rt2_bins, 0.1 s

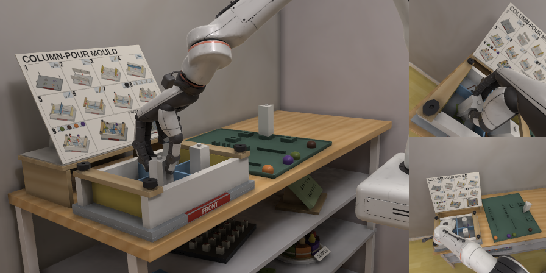R 580 336 122, -1 1 -100, 100 0 -1, 29, tips 22 41 176, 34 94 177, 9 88 177, -15 61 80, -31 59 73. Base. Camera -125 1073 426, 60 -77 -23, -79 -61 -4

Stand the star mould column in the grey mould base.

0 128 128 127 128 128 128 228 128 128 128 128 128 128 128 128 128 128 128 128 128 128 128 128 128 128
